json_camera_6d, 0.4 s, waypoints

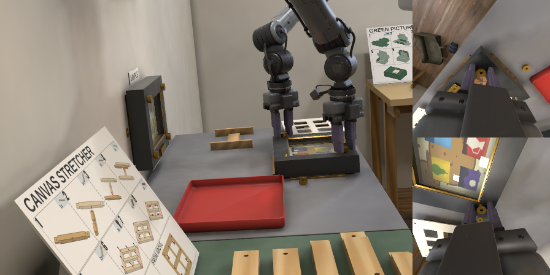R 229 -17 1802, 9 97 22, -92 17 -35, 29. L 359 22 1569, 10 97 22, -88 19 -44, 29. Base. Camera 1349, -10 -97 -22
{"right": {"position": [0.229, -0.017, 1.802], "rotation": [0.372, 0.168, -0.913, -0.924, 0.167, -0.345], "gripper": 0.029}, "left": {"position": [0.359, 0.022, 1.569], "rotation": [0.466, 0.149, -0.872, -0.880, 0.185, -0.438], "gripper": 0.029}, "base": [0.000, 0.000, 0.000]}

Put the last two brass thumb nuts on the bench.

{"right": {"position": [0.228, -0.016, 1.801], "rotation": [-0.527, 0.236, -0.817, -0.845, -0.039, 0.534], "gripper": 0.029}, "left": {"position": [0.359, 0.023, 1.569], "rotation": [-0.442, 0.238, -0.865, -0.892, -0.014, 0.452], "gripper": 0.029}, "base": [0.000, 0.000, 0.000]}
